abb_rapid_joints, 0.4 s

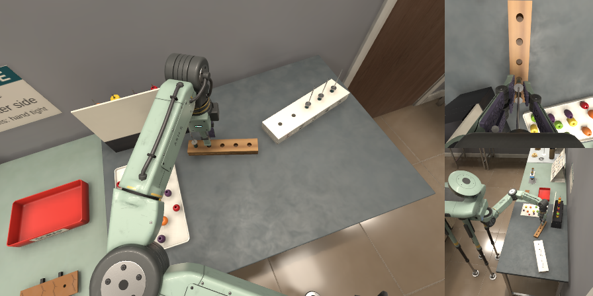R joints -60 101 79 95 -102 -100 74, 733 103 936, 0 0 -100, -94 35 0, 16. Torso joints 618. Base. Camera 382 125 1486, 48 -8 -88, -34 -94 -10
MoveAbsJ [-60.4,101.4,79.0,95.2,-102.5,-99.5,73.7], vmax, fine, tool0;
g_MoveTo 16.1;
Set_torso [617.9];
Set_base [0.0,0.0,0.0];

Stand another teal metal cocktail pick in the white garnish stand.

MoveAbsJ [-54.2,106.3,77.9,95.2,-107.4,-99.8,58.1], vmax, fine, tool0;
g_MoveTo 12.3;
Set_torso [619.3];
Set_base [-0.1,0.1,0.0];
